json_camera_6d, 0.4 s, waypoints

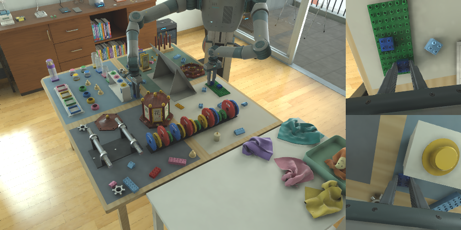R -259 -145 2092, 1 77 64, -62 -50 61, 31. L 287 -245 2204, 0 77 64, -88 31 -37, 31. Base. Camera 2024, 0 -77 -64
{"right": {"position": [-0.259, -0.145, 2.092], "rotation": [-0.787, 0.396, -0.473, -0.617, -0.497, 0.610], "gripper": 0.031}, "left": {"position": [0.287, -0.245, 2.204], "rotation": [0.480, 0.557, -0.678, -0.877, 0.307, -0.369], "gripper": 0.031}, "base": [0.000, 0.000, 0.000]}

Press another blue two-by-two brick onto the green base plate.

{"right": {"position": [-0.260, -0.160, 2.079], "rotation": [-0.787, 0.396, -0.474, -0.617, -0.496, 0.611], "gripper": 0.021}, "left": {"position": [0.286, -0.245, 2.204], "rotation": [0.482, 0.557, -0.677, -0.876, 0.311, -0.368], "gripper": 0.021}, "base": [0.000, 0.000, 0.000]}
